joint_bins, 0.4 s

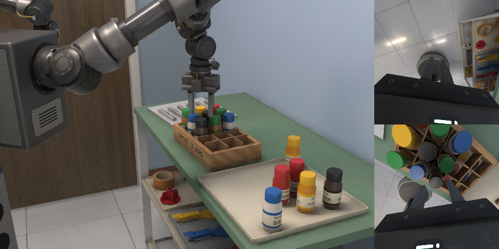R joints -30 130 13 118 -54 19 141, 416 -469 922, 0 0 -100, -2 -100 0, 51. L joints 116 21 -115 102 -70 21 0, 526 168 931, 0 0 -100, 19 -98 0, 16. Torso joints 640. Base. Camera -790 -868 1375, 87 32 -36, 34 -94 -2

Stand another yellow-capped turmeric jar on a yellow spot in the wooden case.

146 115 106 109 118 135 92 118 128 128 128 128 128 128 128 38 128 128 128 128
